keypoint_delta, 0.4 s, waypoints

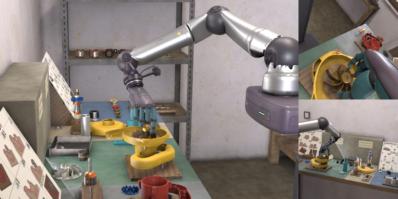R -6 472 1576, 0 100 0, 47 0 -88, 42, tips 15 8 124, 15 86 126, 7 44 74, -10 40 66, -22 39 60. Base. Camera 604, 0 23 97, 100 -1 0

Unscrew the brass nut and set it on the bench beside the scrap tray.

R500502500505499491496499508t500509500i500492500m500500500r500500500l500500500 B500500500
